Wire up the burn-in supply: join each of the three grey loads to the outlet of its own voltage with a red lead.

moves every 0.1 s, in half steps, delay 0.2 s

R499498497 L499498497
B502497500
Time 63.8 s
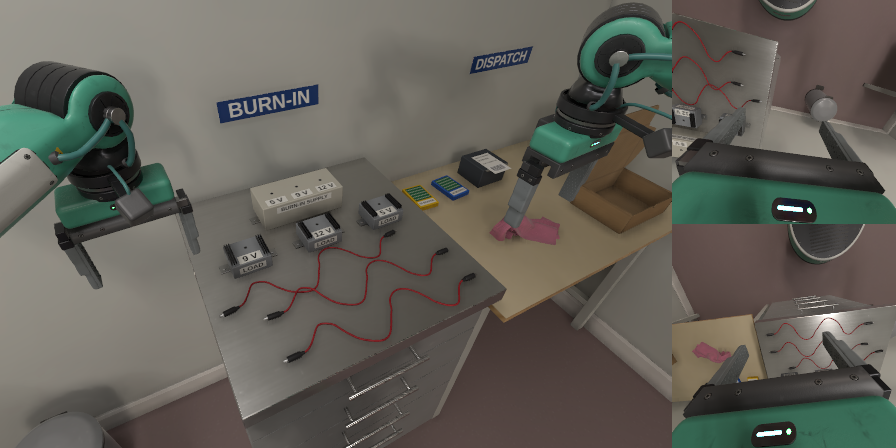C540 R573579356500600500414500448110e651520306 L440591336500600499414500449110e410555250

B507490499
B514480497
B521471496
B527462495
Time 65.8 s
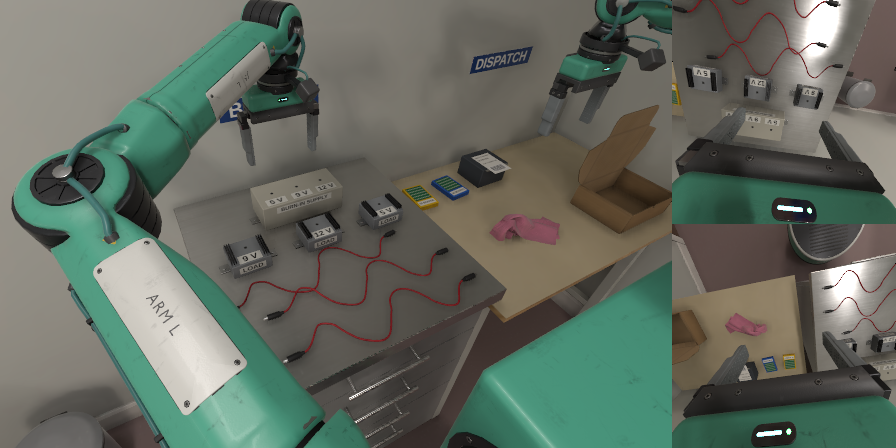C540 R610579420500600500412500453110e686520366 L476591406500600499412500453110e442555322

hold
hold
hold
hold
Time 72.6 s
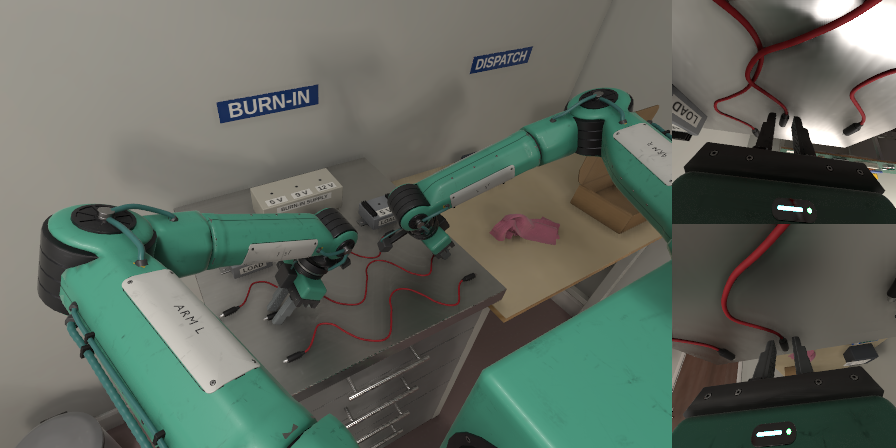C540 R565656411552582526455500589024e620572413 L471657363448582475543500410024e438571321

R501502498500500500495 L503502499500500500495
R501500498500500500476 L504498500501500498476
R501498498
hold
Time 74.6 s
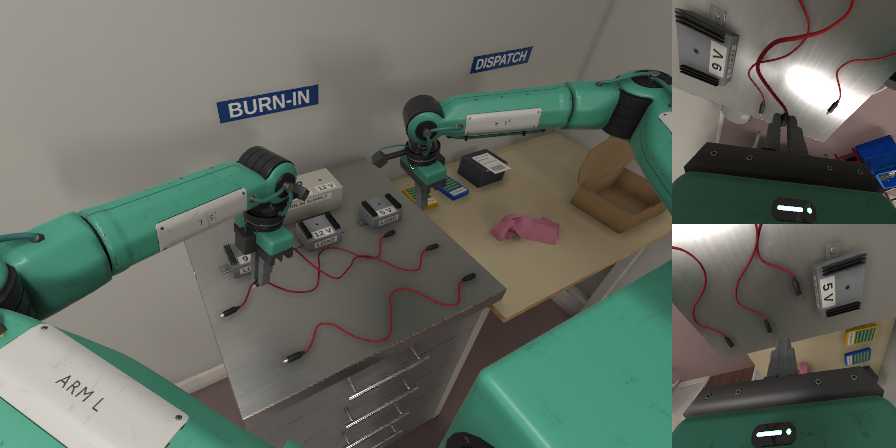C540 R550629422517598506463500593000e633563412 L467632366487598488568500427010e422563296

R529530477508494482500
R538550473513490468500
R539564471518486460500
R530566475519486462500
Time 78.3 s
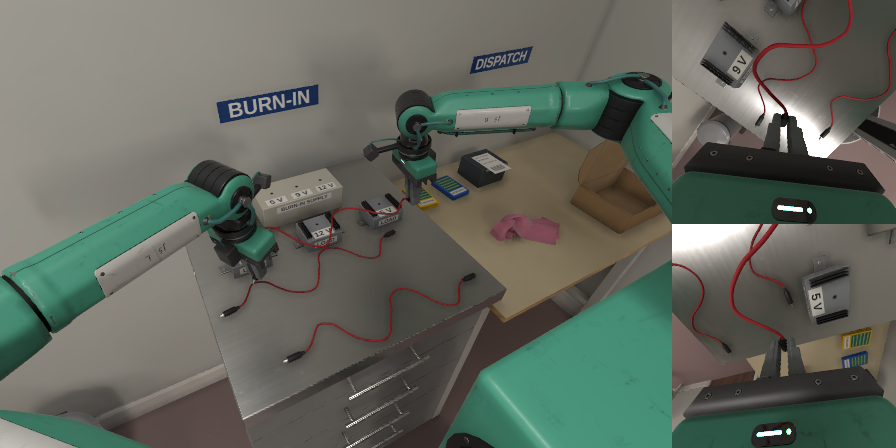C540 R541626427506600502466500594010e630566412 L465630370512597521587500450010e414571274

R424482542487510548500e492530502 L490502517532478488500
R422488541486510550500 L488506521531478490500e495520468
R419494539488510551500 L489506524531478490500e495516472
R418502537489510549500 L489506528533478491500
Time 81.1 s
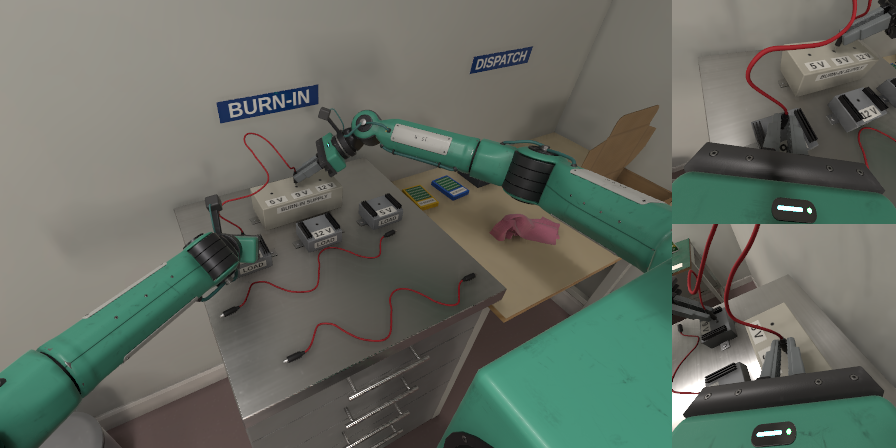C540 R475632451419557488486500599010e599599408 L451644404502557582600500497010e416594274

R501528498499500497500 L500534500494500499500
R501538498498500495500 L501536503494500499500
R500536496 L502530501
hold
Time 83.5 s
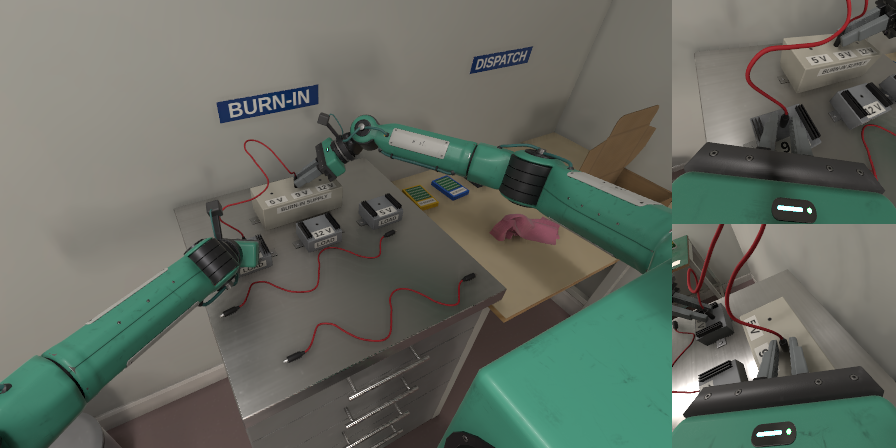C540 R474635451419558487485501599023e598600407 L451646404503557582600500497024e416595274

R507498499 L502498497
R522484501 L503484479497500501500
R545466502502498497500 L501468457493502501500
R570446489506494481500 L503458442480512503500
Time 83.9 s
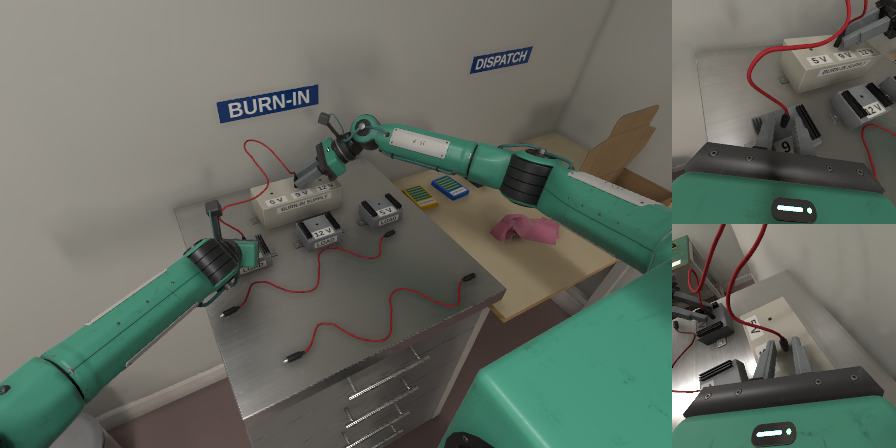C540 R477633452420558487485501599023e600600408 L450644401503558581600500497024e415595272

R586434472506488464500 L502454435463522505500
R595428457509486455500 L501456436453526506500
R598432443511486451500 L501462441452528508500
R597440433511486451500 L502468446450530511500
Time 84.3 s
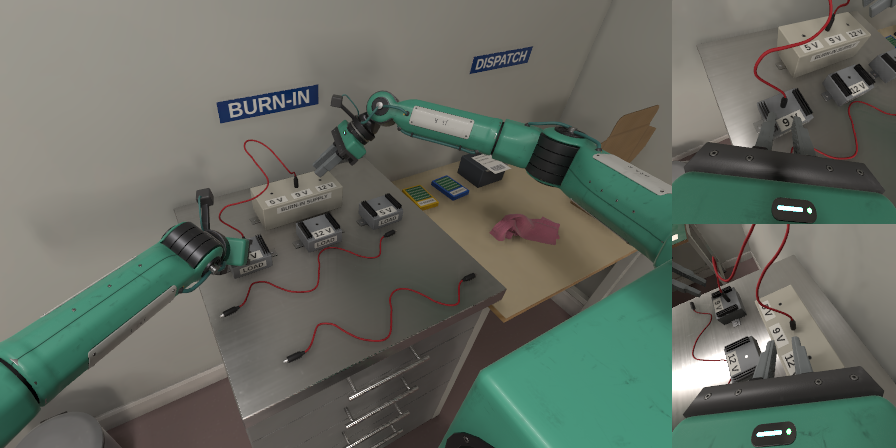C540 R496620445439578486477499597023e612585412 L450636388511578562598501481024e413580267

R593448431513484452500 L502472451451532514500
R586460436513484452500 L502478455452530517500
R579474443516484451500 L502484460453528519500
R570490452517484452500 L502490464453530522500
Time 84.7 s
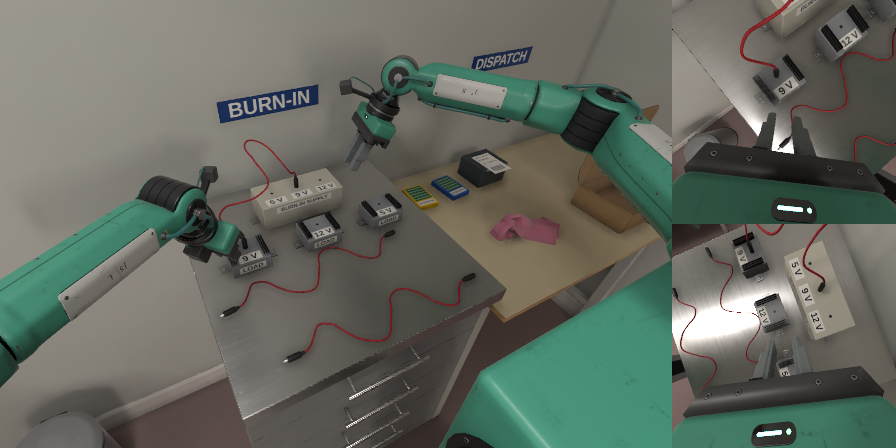C540 R513611433466594490468499595023e621568413 L450631379513594533592501462024e414571272

R563506462517486452500 L502496467456530526500e523462570
R554526473519486453500e467466493 L502502471458528527500
R545542481521484454500 L501508473458528530500
R534560492523484455500 L501518478462528531500
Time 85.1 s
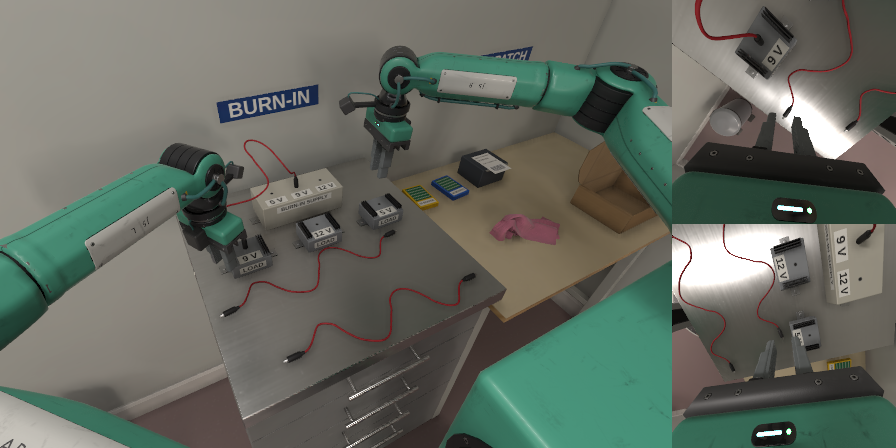C540 R527614425505600504456499590023e618559411 L450630371496600495580501440024e418563285

R528578499523486455500 L501528482463528534500
R522594505524486456500 L500544484464528535500
R518608508525486459500 L501558487469528535500
R513600505522488469500 L500562491476524530500
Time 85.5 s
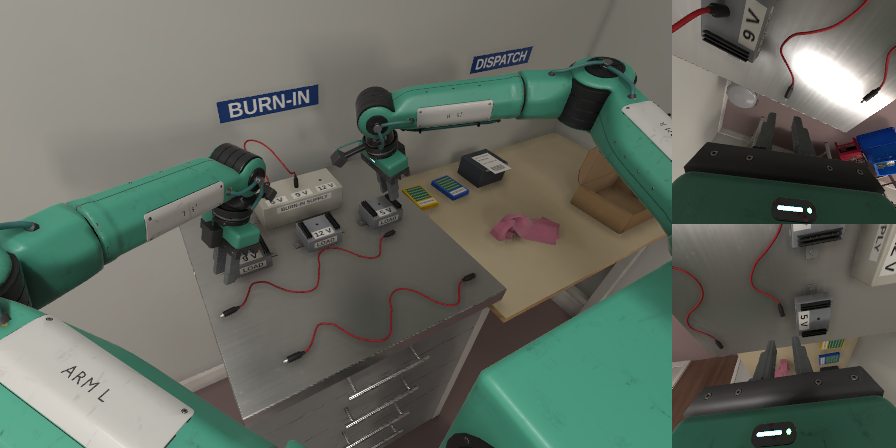C540 R533632425535591523447500584023e606560410 L449638367468591473565501424024e425561300

R507584499516490479500 L503558495483516523500
R506560497509496489500 L502548497490508513500
R505542496 L504536497
R502520497500500500500 L502520497
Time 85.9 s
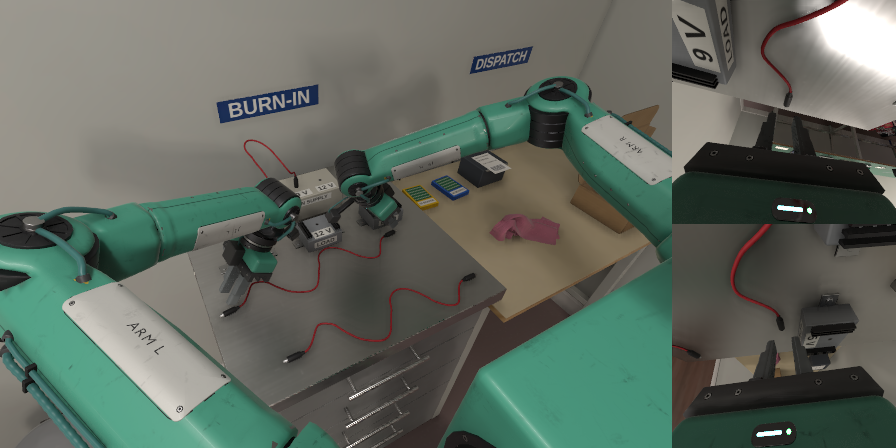C540 R534649426547582533442499582023e595568409 L449650366452582467557500418024e431566311

R502506497 L503506499
hold
L503498499
hold
R503506499 L502504497
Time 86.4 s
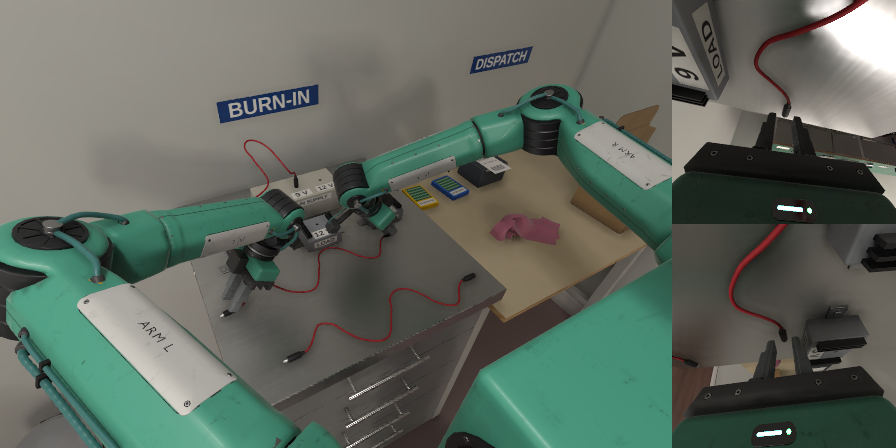C540 R534651425546582533442500582023e595570409 L449652366452582468557501418024e431568312

R504514500 L505512496501496498500
R504518500 L504518497
R503516502 L503518499
R503512499 L503512499
R501508498 L501508498
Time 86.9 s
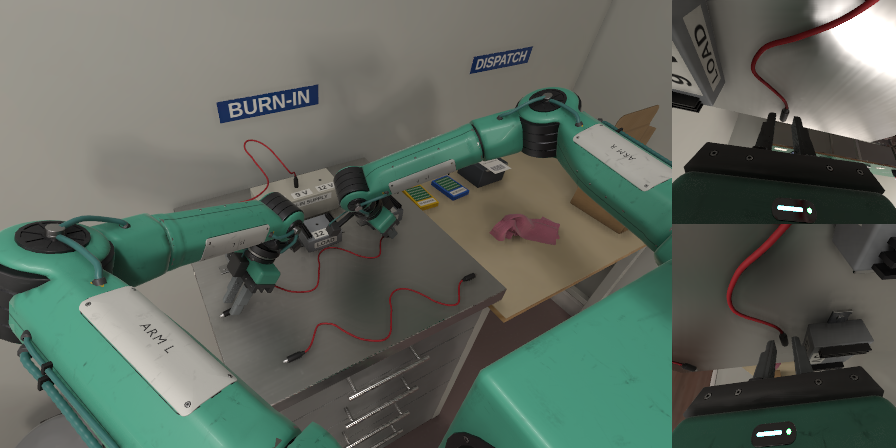C540 R535654426546582533442500582023e595572409 L450655366454582467558500419024e431570312

hold
R501502498
L501500498
R501502498500500500500
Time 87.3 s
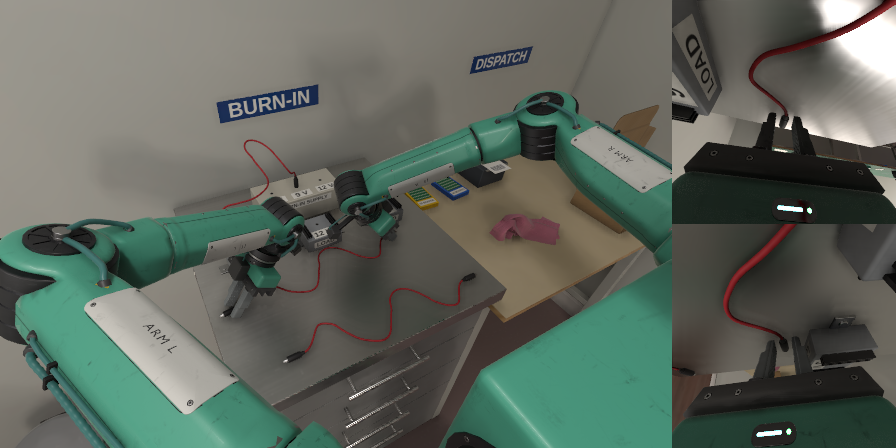C540 R535656426547582533442500582023e594573409 L450657366454582467558500419024e431571312

R501502498500500500495 L501500498500500500495
R501500498
R501500498500500500481 L497500496500500500480
hold
R501498498 L499498497
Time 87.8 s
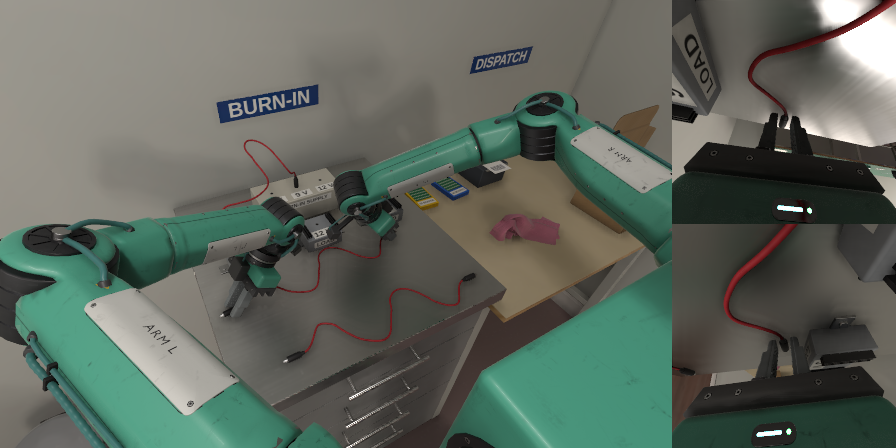C540 R535656426547582533442500582010e594573409 L450657366454582467558500419011e431571312

R501482498 L501484498
R502458501 L503464499
R499430506495504509500 L509438505507492492500
R496412516488508518500 L513418514514484483500
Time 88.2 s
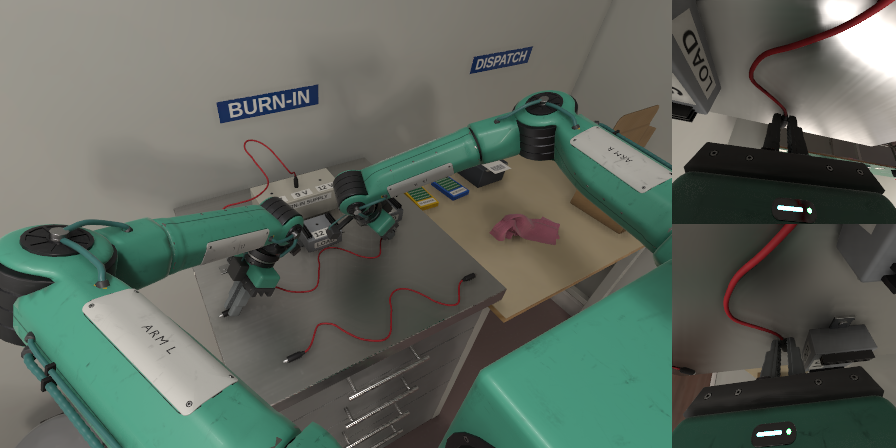C540 R534652426547582533442500582010e595571409 L449654366454582467558500419011e431569311

R488406534483510527500 L513402530521478475500e488462473
R477410554480512532500e535470503 L515390547524472472500
R469420568479512534500 L515386563529470473500
R464432576480512537500 L513390571531472474500
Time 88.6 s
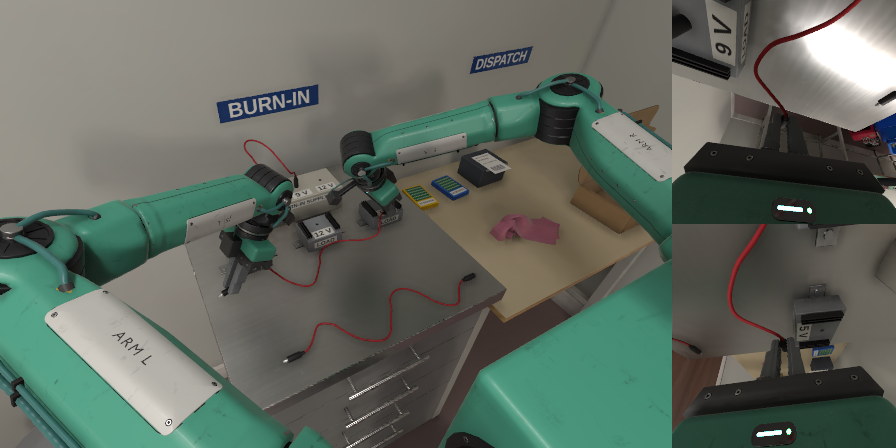C540 R531633433533592520448500586010e604563410 L452634373473593474571500429011e428560305

R462442580481512538500 L516398575533470473500
R462446582482514540500 L519404577537468475500
R462454573481514542500 L525422571540468477500
R467462564483514543500 L533442564541468479500
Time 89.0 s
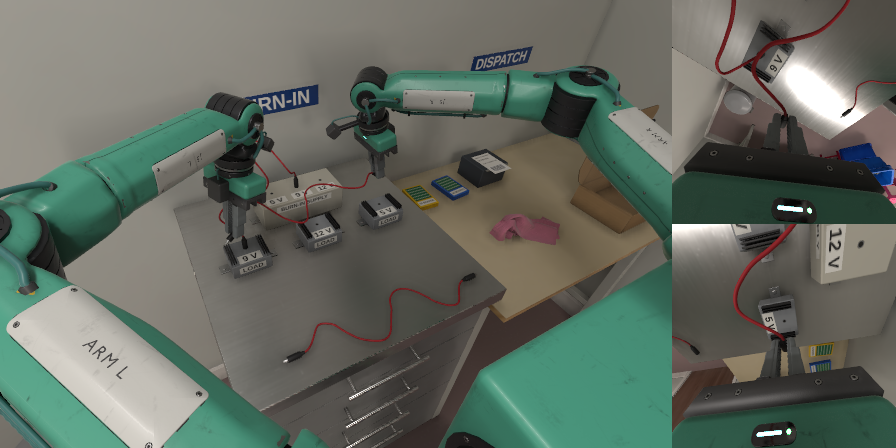C540 R524621448510599505455500589010e605563411 L455614387494599491583500445011e428556303

R470472550486514542500 L539466554542468482500
R475478537486514542500 L546490541544468483500e486514481
R480488519485514544500 L552520529546468487500e481522473
R485494506486514545500 L558542519546468491500
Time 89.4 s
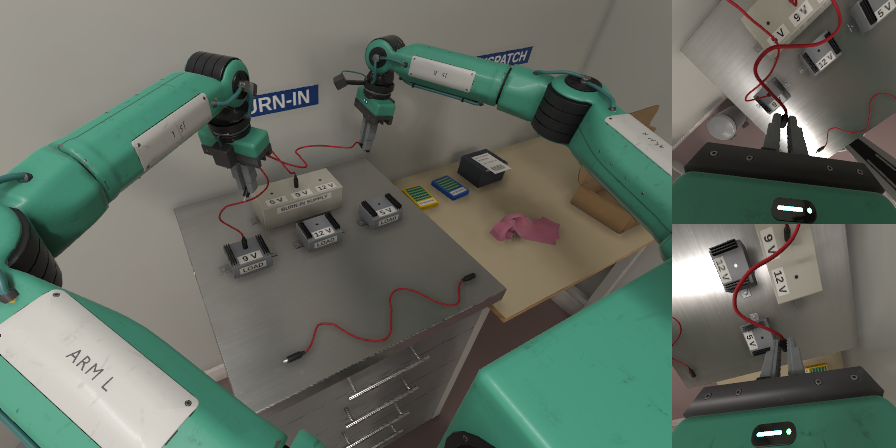C540 R515613462474596491466500594010e604568411 L463604402508596526595500470011e426556300

R488504493489514544500 L564566508545468493500
R489510483489514544500 L565582502545468493500
R487524474489512544500 L562594500545468497500
R483536470489512544500 L557598504544470499500
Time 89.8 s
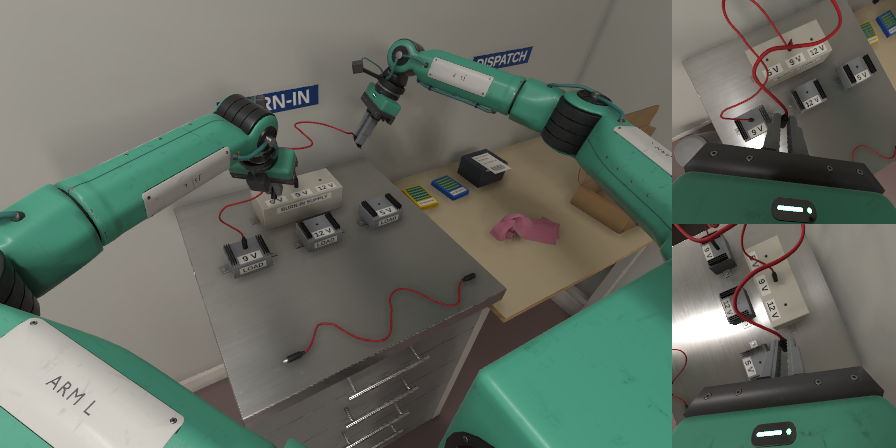C540 R512613462443581487477499597010e618577413 L476617405502581558600501495011e422564295

R478544474492512539500 L543584513540474502500
R474546481494510531500 L527564522533478502500
R473542487497506521500 L512540523521484503500
R477532492 L501522519511492501500
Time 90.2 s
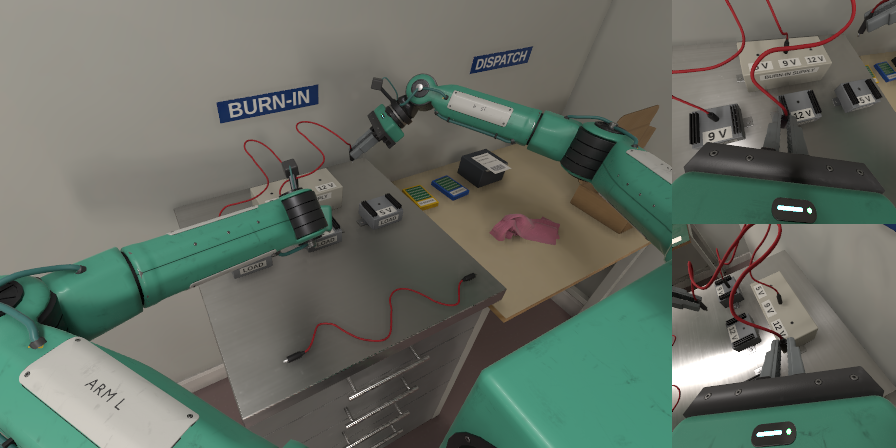C540 R508621458423563488484500599010e628593412 L485634407490564576599500513011e425584302

R486518492 L497508510
L499500502502500501500
hold
hold
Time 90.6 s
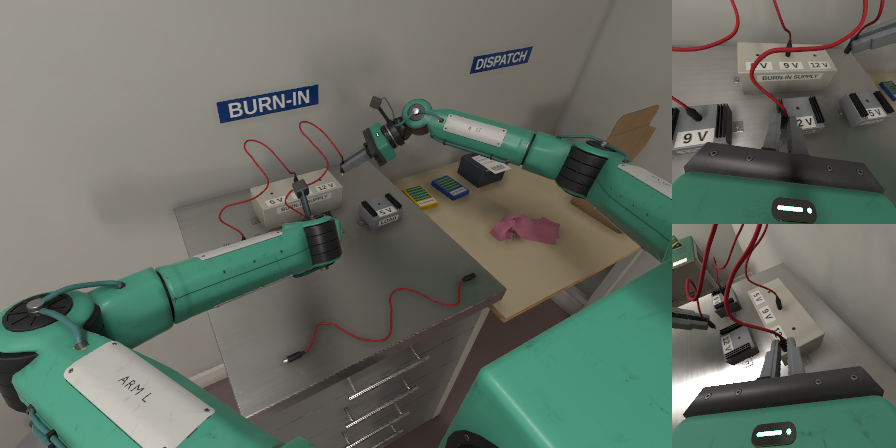C540 R504627456419558489486500599010e627597411 L486639410485558580598500518011e426588304

hold
hold
R475502504 L508502523e514496524
R449506509499498502500 L517506548502502501500e527500542
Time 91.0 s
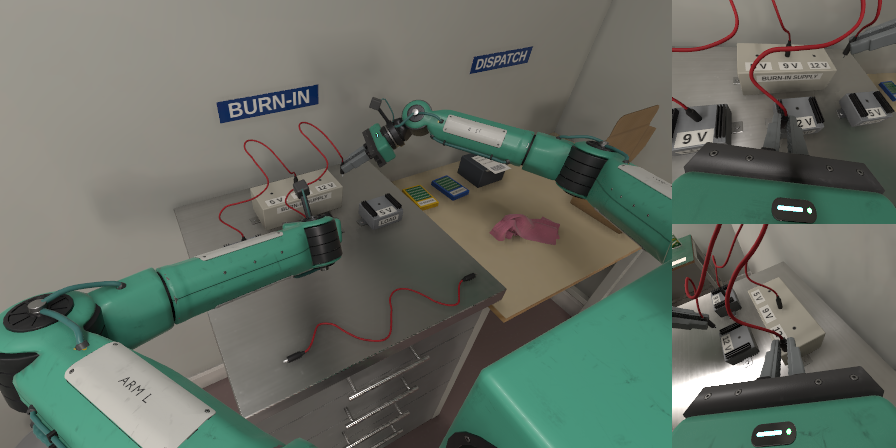C540 R504627457419558489486500599010e627597411 L486639410485558580598500518011e426588304

R437510511 L519508561e533508548
R443510512 L516508557e534508546
R460508505 L514508537
R482510499 L509510517
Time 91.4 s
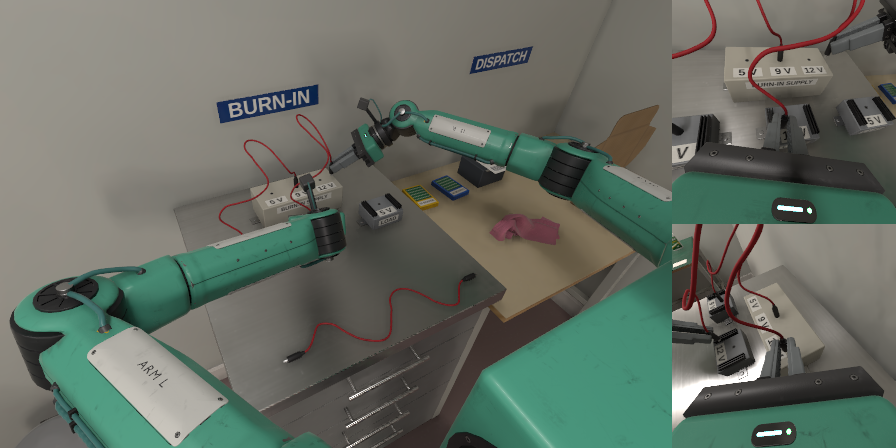C540 R494629459419557487485501599010e613598411 L489641421486558581598500517011e433589313

R495512497 L504512505
R499516497 L502514501
R501520498501500498500 L499520497498500499500
R501524498 L499526497
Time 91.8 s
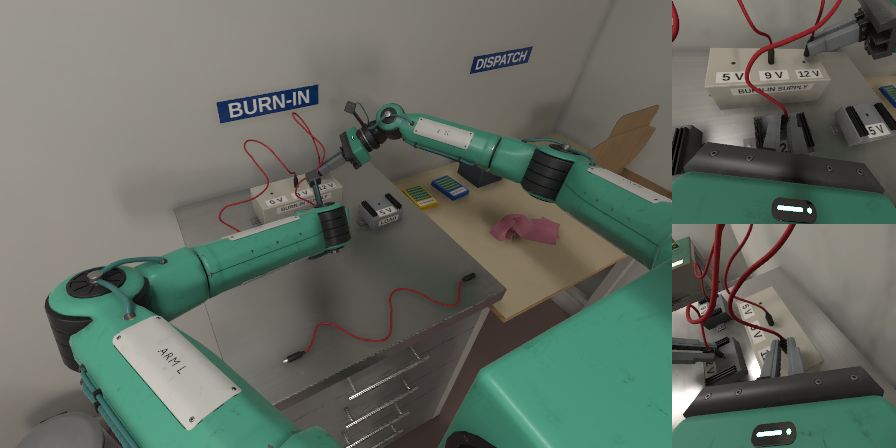C540 R490632460419557488485500599010e609599410 L491643425486557581599500517011e435591316

R501528498500500496500 L498532499496498500500
R499532497 L498536499494498499500
R499532497 L498532499
hold
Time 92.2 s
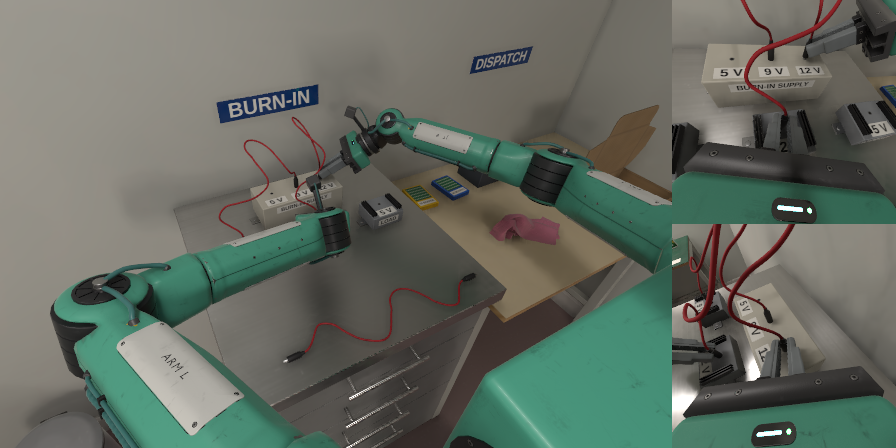C540 R490634460419557489486499599010e608601409 L491646425485557581598500518011e435593316

hold
hold
R501508498499500497500 L500512500494500499500
R501496498 L500498500496500500500e502486505
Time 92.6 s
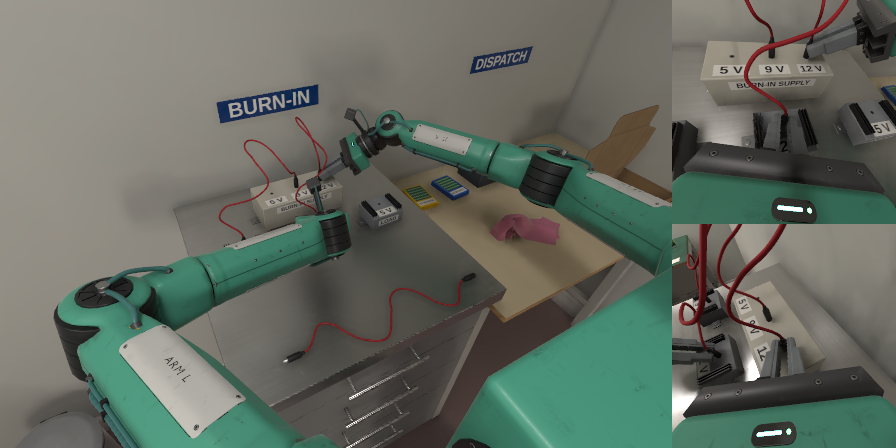C540 R490635460418557489486499599010e608601409 L491646425485556581598500518011e435594316

R501492498 L500494500
R501492498500500500500 L501494498500500500500
hold
hold
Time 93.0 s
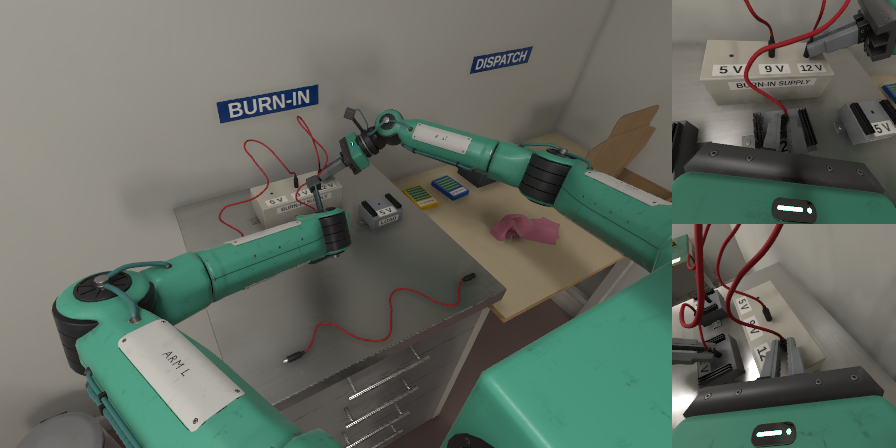C540 R490635460419557488485501599010e609601410 L491646425485558580598500518011e435592316

hold
hold
hold
R502496497500500500500 L502496497500500500500
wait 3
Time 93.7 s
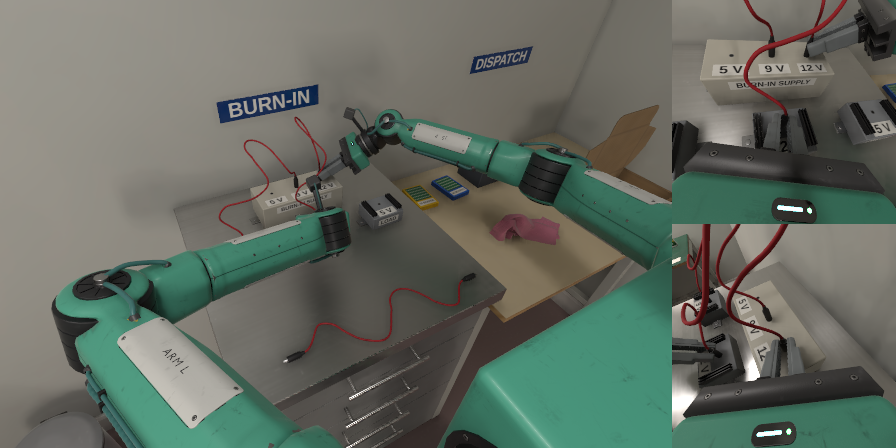C540 R490635460419558488485501599010e609600410 L491646425485558580598500518011e435592316

R502496497500500500514 L502498497502500501514
hold
hold
L499500497
R504498497 L498498495
